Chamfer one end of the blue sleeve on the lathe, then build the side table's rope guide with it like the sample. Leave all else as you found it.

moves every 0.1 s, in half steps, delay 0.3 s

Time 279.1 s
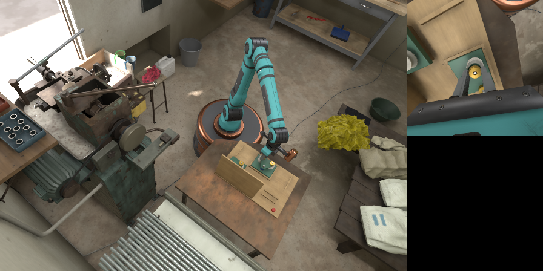C555 R629803427500600501578500563027

R500500503498624501500
R500500503498622501500
R500500503500622500500
R500500503500624500500
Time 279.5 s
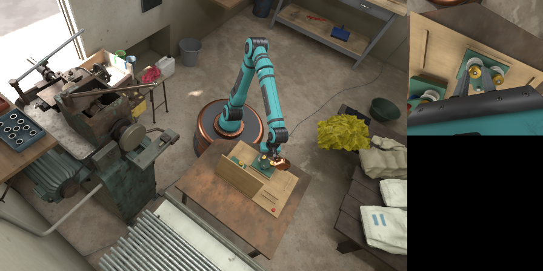C555 R629803427500600501600500492027

R500500503501624502500
R500500503501624502500
R500500503500622500500
R500500503500624500500
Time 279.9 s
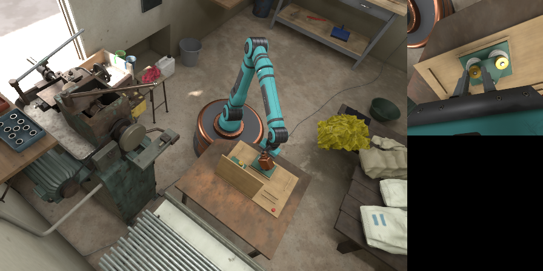C555 R628803427501600500567500425027

R500500503500624500500
R500500503500624500500
R500500503500622500500
R500500503502622499500
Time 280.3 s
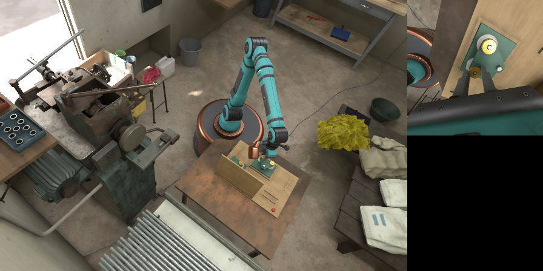C555 R628803427500600500497500400027

R500500503502616499500
R500500503502582499500
hold
hold
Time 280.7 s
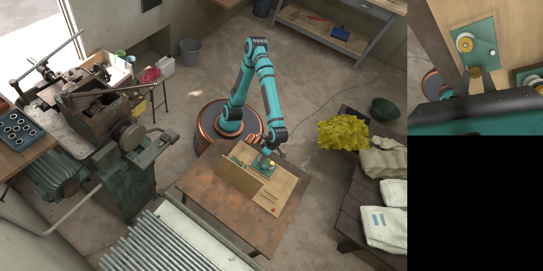C555 R628803427500600500423500437027

R500500503500504500500
hold
hold
hold
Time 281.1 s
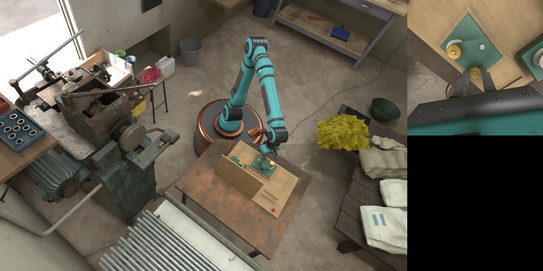C555 R629803427500600500409500459027

R500500503500454500510
R500500503500408500507
R500500503500374500500
R500498503500366500500
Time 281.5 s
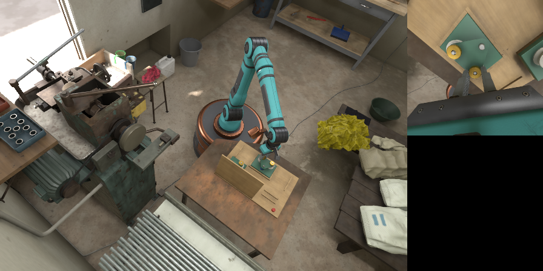C555 R629803427500600500409500459027

R500496503500366500500
R500496503500366500500
R500496503498366501500
R500498503497366500500
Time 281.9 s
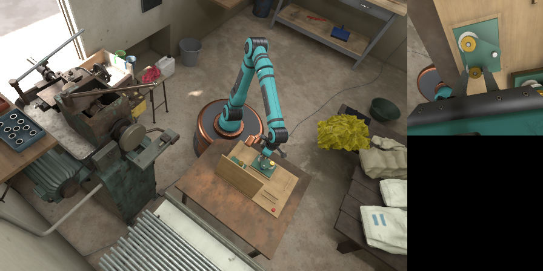C555 R629803427500600500452500412034

R500498503499368498500
R498498501500368500500
R500496500500366500500
R501496502499366498500
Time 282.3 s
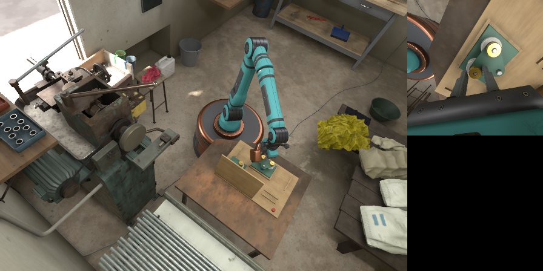C555 R629803427500600500542500409034

R500496503499366498500
R500498503499368498500
R500498503500368500500
R500498503500366500500
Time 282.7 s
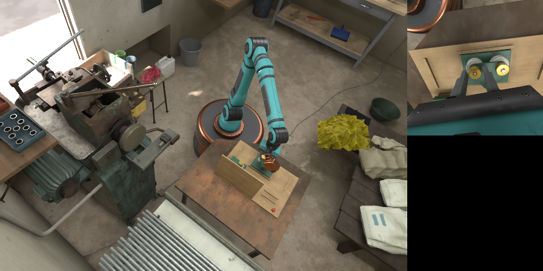C555 R629803427500600501592501461034

R498498501500366500500
R498498501500366500500
R498498501502368499500
R500496503502366499500
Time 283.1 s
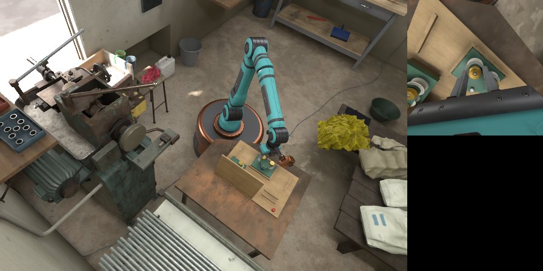C555 R629803427499600500591500541034

R500496503502366499500
R500496503500366500500
R500498503500368500500
R501498502500368500500
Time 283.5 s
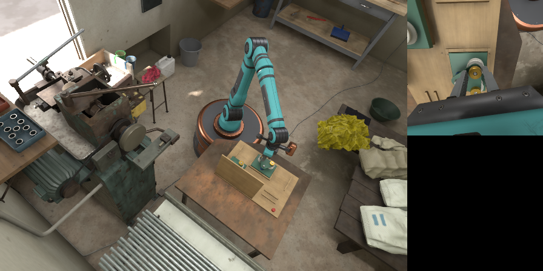C555 R629803427500600500531500595034

R501498502500366500500
R498498501500366500500
R498498501500366500500
R500498503500374500500
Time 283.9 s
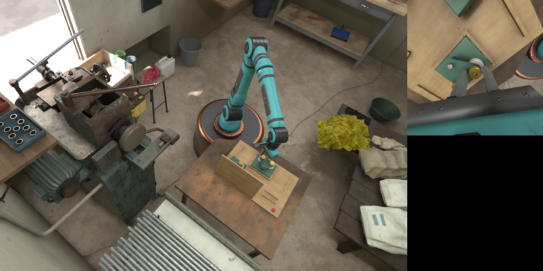C555 R629803427500600500451500587034

R500498503501414502500
R500496503501458502500
hold
R500496503498498501500
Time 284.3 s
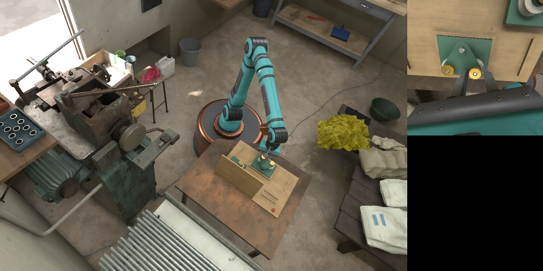C555 R629803427501600500403501523034

R500498503
hold
R500498503500508500466
R500498503500546500500
